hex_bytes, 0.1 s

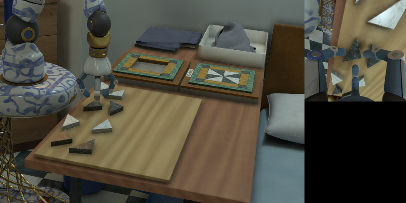R -133 676 1524, 0 100 1, 91 1 -41, 45, tips 0 -33 137, 25 15 132, -25 15 132. Base. Camera 723, 3 40 91, 100 -7 0

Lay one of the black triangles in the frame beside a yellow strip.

7EE7FF8207F580180BB31800800800800800800800800800800800800
